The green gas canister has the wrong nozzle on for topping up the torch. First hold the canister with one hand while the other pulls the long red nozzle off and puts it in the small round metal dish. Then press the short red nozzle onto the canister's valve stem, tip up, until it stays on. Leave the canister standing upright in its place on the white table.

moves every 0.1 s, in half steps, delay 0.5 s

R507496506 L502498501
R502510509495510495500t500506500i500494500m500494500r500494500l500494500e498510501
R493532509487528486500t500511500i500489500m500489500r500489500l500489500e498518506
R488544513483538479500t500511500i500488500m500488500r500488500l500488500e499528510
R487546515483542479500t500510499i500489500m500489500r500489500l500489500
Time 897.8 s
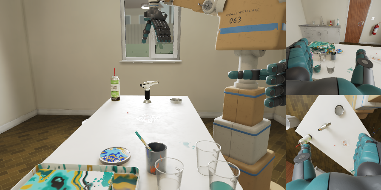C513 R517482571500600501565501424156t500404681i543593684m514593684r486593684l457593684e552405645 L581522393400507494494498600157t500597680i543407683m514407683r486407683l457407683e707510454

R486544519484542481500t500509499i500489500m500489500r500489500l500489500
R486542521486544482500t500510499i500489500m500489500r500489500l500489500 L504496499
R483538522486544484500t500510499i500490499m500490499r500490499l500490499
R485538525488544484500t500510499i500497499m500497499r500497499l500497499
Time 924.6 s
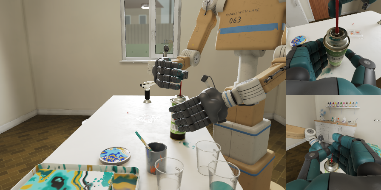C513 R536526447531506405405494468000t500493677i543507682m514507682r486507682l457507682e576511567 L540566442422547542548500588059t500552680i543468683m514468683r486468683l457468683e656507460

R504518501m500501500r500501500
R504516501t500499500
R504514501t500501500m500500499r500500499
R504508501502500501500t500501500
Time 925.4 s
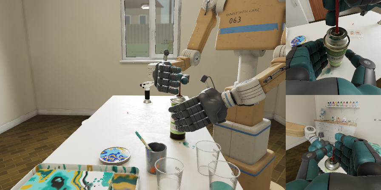C513 R536530447531506405405494468009t500481680i543515684m514515684r486515684l457515684e576511566 L540566442422546542548500588059t500552680i543468683m514468683r486468683l457468683e655507460

R498500499
hold
hold
hold
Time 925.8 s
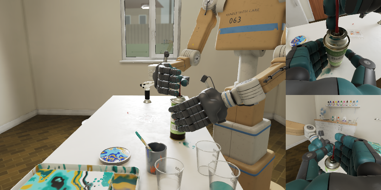C513 R536532447531507405405494468008t500482680i543515684m514515684r486515684l457515684e576511565 L540566442422546542548500588059t500552680i543468683m514468683r486468683l457468683e655507460

hold
hold
R502496501t500505500i500495500m500495500r500495500l500495500
hold
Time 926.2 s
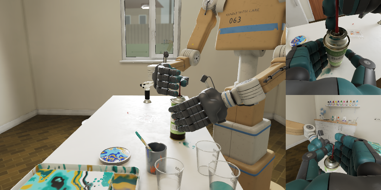C513 R535532447531507405405494468008t500482680i543515683m514515683r486515683l457515684e575511565 L540566442422546542548500588059t500552680i543468683m514468683r486468683l457468683e655507460

Ri500495500m500495500r500495500l500495500
Rt500499500i500495500m500495500r500495500l500495500
Rt500506498i500498499m500498499r500498499l500498499
Rt500515493i500494497m500495497r500494497l500495497
Rt500525487i500491495m500492495r500492495l500492495
Rm500491495r500491495l500491495
Rt500523488i500490496m500490496r500490496l500490496
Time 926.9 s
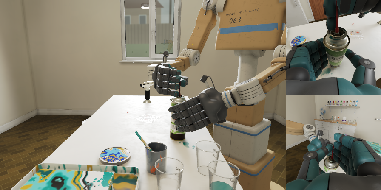C513 R535532447531507405405494468001t500485680i543511684m514511684r486511684l457511684e575511565 L540566442422546542548500588059t500552680i543468683m514468683r486468683l457468683e655507460

Rt500521489
hold
hold
hold
